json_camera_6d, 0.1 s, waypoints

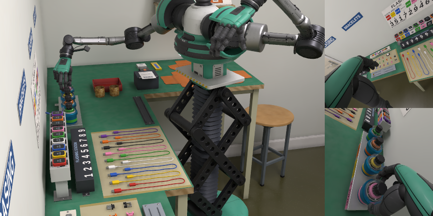R -466 -107 2100, -1 91 40, -14 40 -91, 60, tips 15 9 124, 24 84 125, 6 84 125, -10 40 66, -21 39 58. L 204 -183 1329, 0 92 40, 88 -19 44, 96, tips 15 12 123, 21 -106 124, 4 -106 125, -13 -107 122, -28 -104 102. Base. Camera 1634, 0 -92 -39
{"right": {"position": [-0.466, -0.107, 2.100], "rotation": [0.990, 0.063, -0.129, -0.143, 0.400, -0.905], "gripper": 0.060, "thumb": [0.015, 0.009, 0.124], "index": [0.024, 0.084, 0.125], "middle": [0.006, 0.084, 0.125], "ring": [-0.010, 0.040, 0.066], "little": [-0.021, 0.039, 0.058]}, "left": {"position": [0.204, -0.183, 1.329], "rotation": [-0.477, -0.349, 0.807, 0.879, -0.185, 0.439], "gripper": 0.096, "thumb": [0.015, 0.012, 0.123], "index": [0.021, -0.106, 0.124], "middle": [0.004, -0.106, 0.125], "ring": [-0.013, -0.107, 0.122], "little": [-0.028, -0.104, 0.102]}, "base": [0.000, 0.000, 0.000]}

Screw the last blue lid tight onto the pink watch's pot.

{"right": {"position": [-0.466, -0.109, 2.100], "rotation": [0.995, -0.035, 0.097, 0.103, 0.396, -0.912], "gripper": 0.059, "thumb": [0.015, 0.010, 0.124], "index": [0.024, 0.084, 0.125], "middle": [0.006, 0.084, 0.125], "ring": [-0.010, 0.040, 0.066], "little": [-0.021, 0.039, 0.059]}, "left": {"position": [0.205, -0.183, 1.329], "rotation": [-0.476, -0.349, 0.807, 0.879, -0.185, 0.439], "gripper": 0.096, "thumb": [0.015, 0.012, 0.123], "index": [0.021, -0.106, 0.124], "middle": [0.004, -0.106, 0.125], "ring": [-0.013, -0.107, 0.122], "little": [-0.028, -0.104, 0.102]}, "base": [0.000, 0.000, 0.000]}
